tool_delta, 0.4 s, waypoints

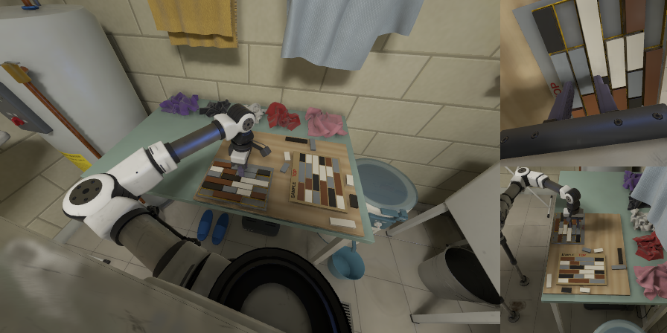R -27 489 409, 0 100 0, -24 0 -97, 32. Base. Camera 1323, 0 76 66, 100 0 0

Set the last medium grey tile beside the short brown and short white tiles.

R580425486500500552500 B500500500
